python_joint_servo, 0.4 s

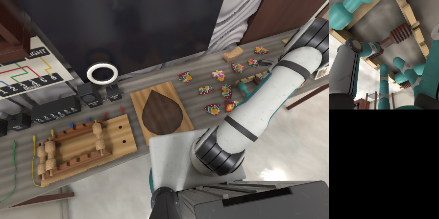R joints 52 49 78 -3 49 28, 454 -525 122, 1 -7 -100, 20 -98 7, 36, tips 0 -26 146, 113 -37 129, 15 21 147, -15 21 147, -113 -37 129. Torso joints 679. Base. Camera 3 174 844, 43 -7 -90, -16 -99 0
arm.servo_j([0.914, 0.859, 1.361, -0.048, 0.856, 0.485])
arm.gripper.move(0.036)
arm.move_thumb(0.000, -0.026, 0.146)
arm.move_index(0.113, -0.037, 0.129)
arm.move_middle(0.015, 0.021, 0.147)
arm.move_ring(-0.015, 0.021, 0.147)
arm.move_little(-0.113, -0.037, 0.129)
torso.move(0.679)
base.move(0.000, 0.000, 0.000)

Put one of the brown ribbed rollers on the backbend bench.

arm.servo_j([0.930, 0.974, 1.267, -0.051, 0.826, 0.471])
arm.move_little(-0.112, -0.037, 0.129)
